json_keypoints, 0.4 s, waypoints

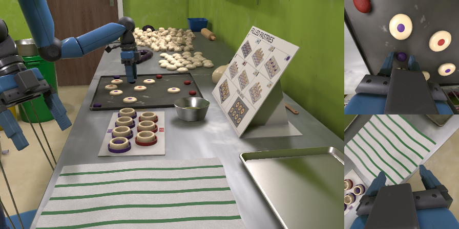R 395 -478 171, 50 -27 -82, -48 -88 0, 94. L 419 409 29, 6 -1 -100, -13 -99 1, 43. Base. Camera 681 -1099 456, -5 93 -37, 100 5 -1
{"right": {"points": [335.0, -445.8, 269.8, 421.9, -428.3, 170.9, 367.3, -528.4, 170.9]}, "left": {"points": [411.8, 411.1, 149.0, 415.0, 378.2, 29.5, 423.2, 440.4, 29.0]}, "base": [0.0, 0.0, 0.000]}

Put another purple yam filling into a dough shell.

{"right": {"points": [334.9, -445.9, 269.8, 421.8, -428.4, 170.9, 367.2, -528.5, 170.9]}, "left": {"points": [411.4, 411.0, 139.6, 414.9, 378.3, 20.1, 423.0, 440.5, 19.7]}, "base": [0.0, -0.1, 0.000]}
